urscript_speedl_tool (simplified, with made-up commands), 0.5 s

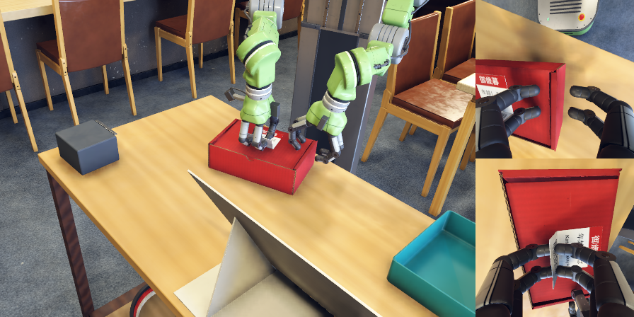R 75 589 949, 7 99 13, 49 -15 86, 0, tips 19 -7 130, 18 8 131, -18 9 129, -18 -5 130. L 204 606 943, -25 96 13, 85 28 -44, 41, tips 18 28 131, 18 -29 130, -18 -28 131, -18 29 131. Base. Camera 672, 2 56 83, 100 -4 0

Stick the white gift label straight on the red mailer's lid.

right: speedl(in_tool([0.001, -0.004, 0.017, 0.46, -0.01, 0.00]), a=5)
right: rq_move(196)
right: set_thumb([0.000, -0.037, 0.002])
right: set_index([0.000, 0.034, -0.001])
right: set_middle([0.000, 0.034, 0.001])
right: set_ring([0.000, -0.042, 0.001])
left: speedl(in_tool([0.001, 0.000, 0.000, 0.00, 0.00, 0.00]), a=5)
left: rq_move(170)
left: set_thumb([0.000, 0.000, 0.000])
left: set_index([0.000, 0.000, 0.000])
left: set_middle([0.000, 0.000, 0.000])
left: set_ring([0.000, 0.000, 0.000])
set_base([0.000, 0.000, 0.000])
